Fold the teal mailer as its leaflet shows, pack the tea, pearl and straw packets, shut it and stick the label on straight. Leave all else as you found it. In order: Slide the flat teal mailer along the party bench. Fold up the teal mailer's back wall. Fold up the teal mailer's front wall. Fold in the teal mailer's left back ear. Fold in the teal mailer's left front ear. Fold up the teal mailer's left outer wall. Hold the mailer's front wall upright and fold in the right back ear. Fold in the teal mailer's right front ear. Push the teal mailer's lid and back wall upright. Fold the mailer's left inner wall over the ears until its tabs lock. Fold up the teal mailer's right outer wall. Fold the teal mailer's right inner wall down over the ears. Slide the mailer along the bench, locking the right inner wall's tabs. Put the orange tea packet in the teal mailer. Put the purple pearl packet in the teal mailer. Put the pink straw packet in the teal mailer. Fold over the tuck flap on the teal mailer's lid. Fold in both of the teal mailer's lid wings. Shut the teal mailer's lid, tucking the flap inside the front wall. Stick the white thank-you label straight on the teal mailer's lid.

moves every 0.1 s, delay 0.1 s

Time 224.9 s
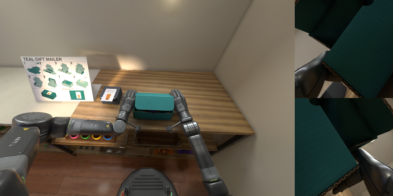C548 R545628361507553584462423552096t515488623i521595627m504606625r487607622l472604602e572634235 L476629362494554584460576448054t520461625i518390622m504394625r488393621l472397603e401586292 E500545

Ri506512496
Ri506513496
R496501500500500498500i506513495
Ri506512495 Li506495498
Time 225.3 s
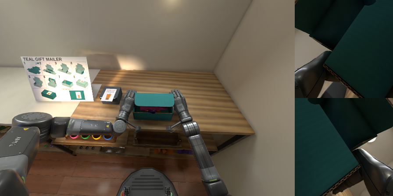C548 R546628361508554584462424552096t515488623i521602626m504606625r487607622l472604602e571634234 L476629362494554584460576448054t520461625i518391623m504394625r488393621l472397603e401586292 E500545

Ri507511496 Lt500503501i505498500m500505501r500504501l500502501
R502500499 L501498498t494531500i502528502m500521500r500521500l500515506
R513499499i507510496 L491497498i503530501r500520500e491492497
R517495491497497498500 L483489496497501500500i503526497l500509503
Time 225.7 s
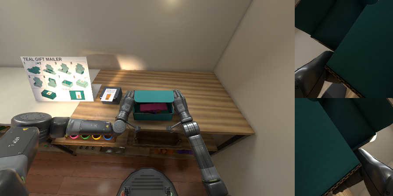C548 R546628361508554584462424552096t515488623i524609623m504606625r487607622l472604602e571634234 L476629362495554584460576449054t518477626i518408626m504407626r488407622l473407608e400586291 E500545

R513492478492495498500i500502499 L482475492493501497500i503509498
R503490466487492499500i495496502 L487460487489501493500i501496501l500499500
R498489460484490500500i494494502 L491452483487501491500i500492503l500499500e472465487
R495488457483489501500 L492448481485501490500i500493502e474461486
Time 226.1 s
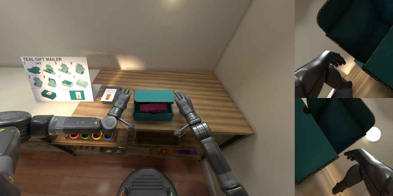C548 R550626351502564577456431558096t515488623i524609623m504606625r487607622l472604602e587630231 L470619358500563578464572441059t515492625i521420625m504415625r488414622l474415610e391578287 E500545

R495488457483489501500 L493448481484501490500l499498499e476459485
R496496467486491500500 L493449481484501489500
R498506481491494500500 L493449481484501489500
R498512493 L502453488484501493500l500499500
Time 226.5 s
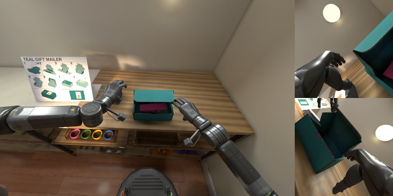C548 R548624336493578562448444565096t515488623i521606624m504606625r487607622l472604602e606619229 L467598350511577562473563427062t515492625i521415626m504415625r488414622l473415610e381562281 E500545

R499513499 L518458498483500498500l500499500e511460516
R500512501 L533463506482500502500
R501510502 L541465511481500505500l499498499
R501507501 L545471509484500505500
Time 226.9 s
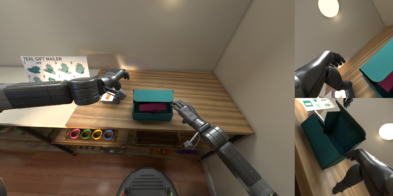C548 R547628335491579561448445565096t515488623i521606624m504606625r487607622l472604602e607618227 L475581348513590542474544414062t515492625i521415626m504415625r488414622l474415610e384546285 E500545

L548480505488500503500e548471534
Ri501497502 L550491502493500502500l500499500e548481531
Ri501495502 L551499501l500499500e549489528
L553504499e552495526
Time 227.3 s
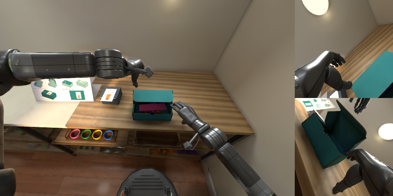C548 R547630335491579561448444564096t515488623i521609623m504606625r487607622l472604602e607618226 L495575350509595529472530409062t515492625i521415626m504415625r488414622l474416611e402534299 E500545

Ri501494502 L554504499l499498499e552499523
Ri501493502 L540502499e540499515
L520501500l499496499
Ri501492502 Ll500499500
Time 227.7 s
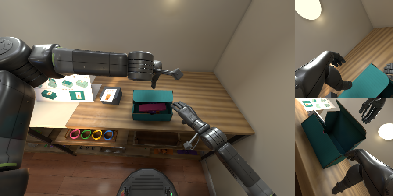C548 R547629335490578561448444564096t515488623i521609623m504606625r487607622l472604602e606618226 L513577349508595529472530409062t515492625i521415626m504415625r488414622l474417611e421533308 E500545

Ri500490503 Ll500499499
Ri500488504 Ll499498499
Ri500486505 Ll499499499
R501503500i501485504 Ll500499500
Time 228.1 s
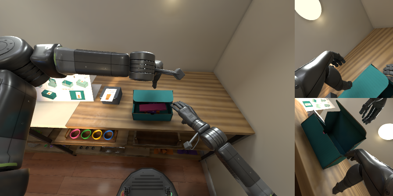C548 R547629335490578561448443564096t515488623i520607624m504606625r487607622l472604602e607618226 L513576350509595529472530409062t515492625i521415626m504415625r488414622l474417611e423533308 E500545

Ri501485504 L498505498
Ri501486503 L496513495500499500500
L495520492l499498499
L495522491501499499500l499498499
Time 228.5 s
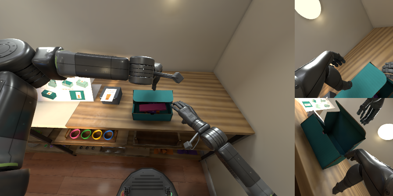C548 R547629335490578562448443564096t515488623i521604624m504606625r487607622l472604602e607618226 L513580348509595529473530409062t515492625i521415626m504415625r488414622l474416611e422534309 E500545

Ri501487503 L495522492l499499499
L496522492l500499500
L498523493l499494498e501510502
L499525493
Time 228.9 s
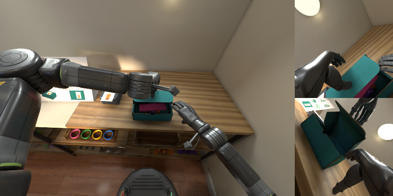C548 R547629335490578562448443564096t515488623i521604624m504606625r487607622l472604602e607618226 L511589345510595530474531409062t515492625i521415626m504415625r488414622l474418611e421540309 E500545

L499525495
L499526498t501500500l500499500
L499526502
Ri502487503 L500526506e504514502
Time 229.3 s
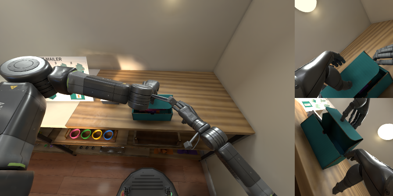C548 R547628335490578562448443564096t515488623i521604624m504606625r487607622l472604602e607618226 L511599343509595530473531409062t515492625i521415626m504415625r488414622l474416611e422545310 E500545

L500525505l499498499
L500526501
L499526496502500500500t500498500
Ri501487503 L498525493506499499500t499497500l500499500
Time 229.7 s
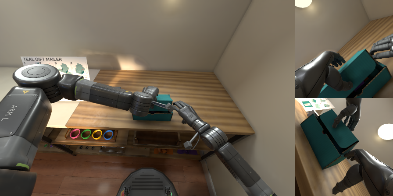C548 R547629335490578562448443564096t515488623i521604624m504606625r487607622l472604602e606618226 L511609344509595529473531409064t516494624i521415626m504415625r488414622l474416611e423551311 E500545

L496519491511500497500t499496500l500499500e500521499
L493512490516500495500t499493500i499503500m500502500r500505500l499498498e497519498
L490506490518500495500t499492500i499505500l499501499
L489503489519500494500i499506500m500504500
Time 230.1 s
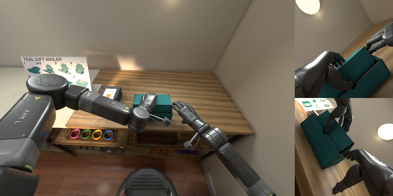C548 R547629335490578562448443564096t515488623i521605624m504606625r487607622l472604602e606618226 L510615340514588545476547415063t517491624i521412626m504414625r488416622l474416610e423559311 E500545

L489503489520500494500t498495500i500507500m500504500r500503500l499502499
L489503490520500494500t497496500i500506500r500503500l499503500
L490503491t496497500i501506500m500505500r500504500l500503500e498512497
L492502493500500500500t494498499i500507499m500505499l500503500
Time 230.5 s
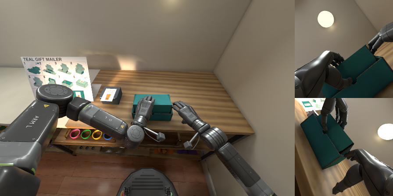C548 R547629335490578562448443564096t515488623i521605624m504606625r487607622l472604602e606618226 L507615337520572567480570431051t519483624i521415626m504417626r488420622l472419609e421569309 E500545

L494503495490500504500m500505499r500499500l500503500
L496507494485500505500t496503500i500504500r500499500
L498511493485500505500t500505501r500501500
L499516493487500504500t501506501i500502500m500502500r500501500l500501500e501497501
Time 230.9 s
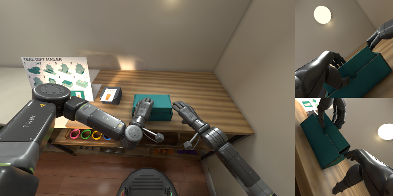C548 R547629335490578562448443564096t515488623i521604624m504606625r487607622l472604602e606618226 L505617334517581557478559423047t514481624i521418625m504419625r488420622l473422609e419568309 E500545

L499516495491500503500t501509500i500497500m500496500r500494500l500491500
L499515496t500508500i499495500m500494500r500492500l500489500
Ri500487503 L499513498i499494500m501494500
L500511500
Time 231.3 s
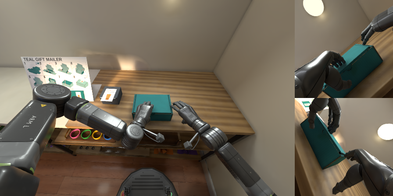C548 R547629335490578562448443564096t515488623i521604624m504606625r487607622l472604602e606618226 L505624332514586548476551417060t515490624i521415625m504414625r488415622l472413609e420568309 E500545

L500507501
Ri501487503
Li501501500
Lm500502501
Li501502500
R500502500t500503501m500497500r500496500l500498501 L500498501t501496500i500503500m500503500r500503500l500502500
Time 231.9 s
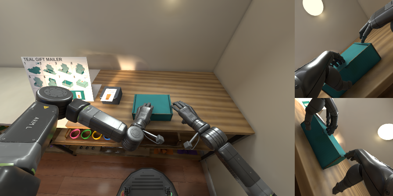C548 R547629335490578562448443564096t515488623i520604624m504606625r487607622l472604602e607618226 L505626331514586549476551417064t514492624i521413625m504412625r488414622l473411609e420570308 E500545

R499491500t500508502i501486502m500491500r500491500l500494503 L500487501t501490500i500509500m500509500r500509500l500508500e499490502
R499478500498500499500t500511501i501484501m500488500r500489500l500493504 L499476502t500488500i500512500m500512500r500512500l500511500e497483502
R500468500498500500500t500512501m500488500r500489500 L497469502t500495500i500511500m500512500r500506500l500510500e493479501
R503463502496501503500t499510500i500492500m500488500r500489500 L490470502t500497500i500505500m500505500r500505500l500503500e486478498
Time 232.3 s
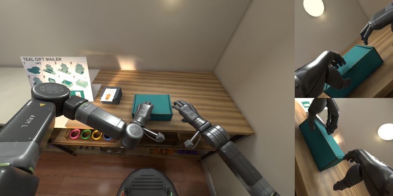C548 R547623335491579560448444565080t516497625i521589626m504596625r487597622l472598606e607618228 L504620331514586548476550417044t515482624i521423625m504422625r488424622l473421610e420567309 E500545

R511462505493503507500t499510500i500489500m500488500r500489500l501495502 L475475505500501500500t500498500i500503500m500504500l500502500e469476491
R518460509490505510500t500510500i500489500m500488500r500489500l501491503 L461480509500502500500t500501500i500501500m499500500e452476481
R522459510488506511500t500509500i500490500m500488500r500489500l500491502 L453482511500503500500t501491498i500506499m500504499e444477471
R519462509489506511500t500509500i500494500m500493500r500489500l500490501 L453483511500503500500t500498500i499500500m500501500e444478465
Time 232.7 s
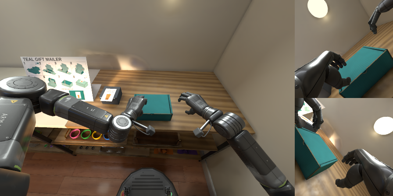C548 R552608337485584552457447573054t515510625i521578626m504581626r487583622l473590609e613613237 L494610334515586548474550418039t515481624i521428625m504426625r488427622l473424610e408558305 E500545

R512476505493504507500t500509500m500495500r500495500l500489500 L453483510500503500500t500491499i500504500m500503500e446480459
Rt500499500i500497500m500499500r500496500l500489500 L453482510500503499500t499503501i500497501m500499501e451482454
Rt501509498i499493498m500495499l500493500 L453482510500503500500i500498500m500499500
Rt500502500i500500499m500498500l500498500 L458484509500503500500m500499500
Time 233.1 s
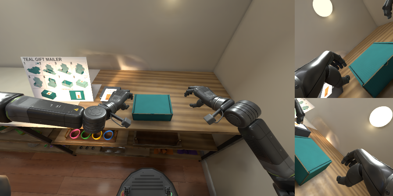C548 R556601339480587545465450579042t515516625i521572626m504575625r487575622l472576609e617608243 L475604338518586547471550419032t515476624i521429626m504428625r488427622l473424610e387550289 E500545

Rt500508498i500498499m500498499l500499500 L474490506
Rt501518496i500493499m500495499 L490496503
Rt500500501i500502501m499500500
Rt500495502m500501501
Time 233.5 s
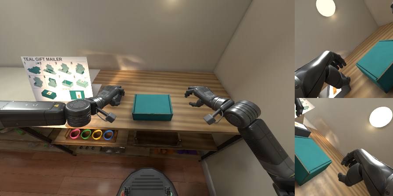C548 R557601339480587546465450579022t516531622i521566624m504570624r487574622l472575609e617608244 L466600341519586547469550419036t515479624i521428625m504427625r488427622l473425610e377547276 E500545

Rt499490502m500503501
hold
L497500499501499500500t501499500r500501500l500501500
R500499500 L487504498506497498500i500501500m500501500
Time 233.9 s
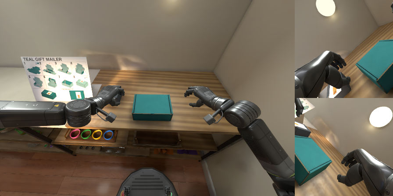C548 R556601339480587546465450579036t515521625i521572626m504572625r487574622l472575609e617608243 L466600341518586547469550419036t515479624i521428625m504427625r488427622l473425610e377547276 E500545

L476509497511494497500t500499500
L469511496514492497500e487523476
L469511496515491497500e489519479
L470511496515491497500e491517481
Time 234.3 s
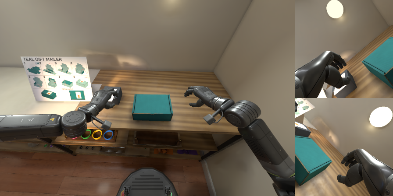C548 R557600339480587546465450579036t515521625i521572626m504572625r487574622l472575609e617608244 L456603340516577561478563426034t515478624i521428625m504428625r488428622l473425610e373554269 E500545

L470511497514492497500
L470511497514492497500
L470511498515492497500
L470511497515492497500
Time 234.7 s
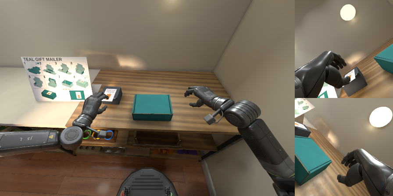C548 R557601339480587546465450579036t515521625i521572626m504572625r487574622l472575609e617608244 L444608339511563577489578438034t515478624i521428625m504428625r488428622l473425610e370560262 E500545

L474510498514493497500
L484506499508495498500
L495502500503498499500
hold
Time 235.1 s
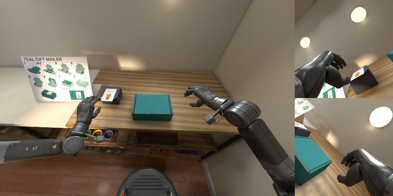C548 R557601339480587546465450579036t515521625i521572626m504572625r487574622l472575609e617608244 L435611339507550586497587450034t515478624i521428625m504428625r488428622l473425610e370565260 E500545

hold
L500502501
L501517508e508507516
L502532516e514513527
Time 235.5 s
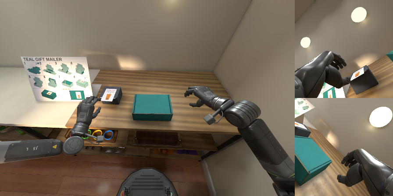C548 R557601339480587546465450579036t515521625i521572626m504572625r487574622l472575609e617608244 L435611339507550586497587450034t515478624i521428625m504428625r488428622l473425610e370565260 E500545

L504531521
L503521522500499500500
L502511522
L501505521
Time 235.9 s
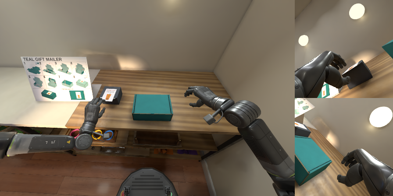C548 R557601339480587546465450579036t515521625i521572626m504572625r487574622l472575609e617608243 L436623347506550587497587450034t515478624i521428625m504428625r488428622l473425610e375570270 E500545

L501501518
L501500516
L502500515
L501500513
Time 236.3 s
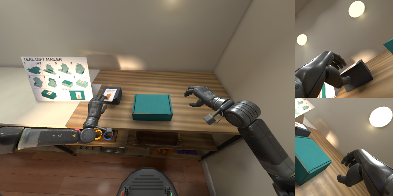C548 R557601339480587546465450579036t515521625i521572626m504572625r487574622l472575609e617608244 L436624355506550587497587450034t515478624i521428625m504428625r488428622l473425610e378572274 E500545

L500499508
hold
hold
hold
Lt500495500i500504500m500505500r500506500l500504500
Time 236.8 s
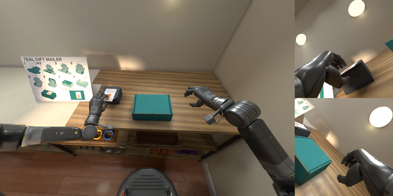C548 R557601339480587546465450579036t515521625i521572626m504572625r487574622l472575609e617608244 L436624358506550587497587450034t515478624i521428625m504428625r488428622l473425610e379572275 E500545

hold
Lt500495500i500504500m500505500r500506500
Lt500496500i500504500m500505500r500506500l500505500
Lt500496500i500504500m500505500r500506500
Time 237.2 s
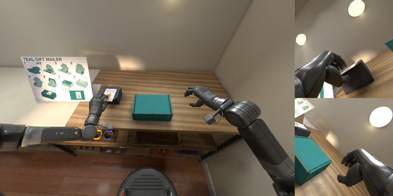C548 R557601339480587546465450579036t515521625i521572626m504572625r487574622l472575609e617608243 L436624358506550587497587450024t515473624i521433625m504434625r488434622l473429610e379572275 E500545

Lt500496500i500505500m500505500r500506500l500505500
Lt500496500i500505500m500505500r500506500l500505500
Lt500496500i500505500m500505500r500506500l500506500
Lt500496500i500505500m500505500r500506500l500506500
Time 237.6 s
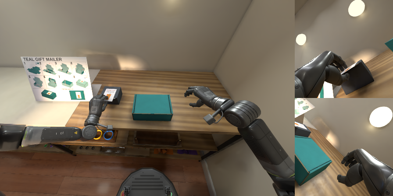C548 R557601339480587546465450579036t515521625i521572626m504572625r487574622l472575609e617608243 L436624358506550587497587450013t515468624i521439625m504440625r488442622l473436610e379572275 E500545

Lt500495500i500505500m500505500r500506500l500506500
Lt500495500i500505500m500505500l500506500
Lt500495500i500505500m500505500l500506500
Lt500495500i500505500m500501500r500501499
